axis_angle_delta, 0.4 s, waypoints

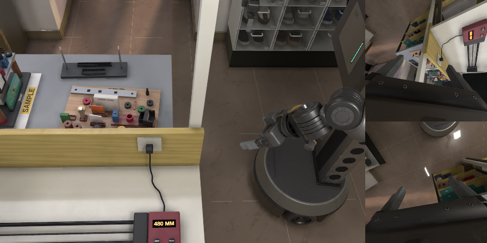R 476 -264 231, 0 0 -100, 0 100 0, 110. L 495 455 385, 47 -33 -82, 57 82 0, 110. Base. Camera 690 1048 1226, 2 -59 -81, -100 -9 4

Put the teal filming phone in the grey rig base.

right position: 0.3 0.0 -0.2; rotation: 0.01 1.00 0.04 0.2
left position: 0.4 0.0 -0.2; rotation: 0.32 0.85 0.41 1.1
base: 8.5 0.0 0.7
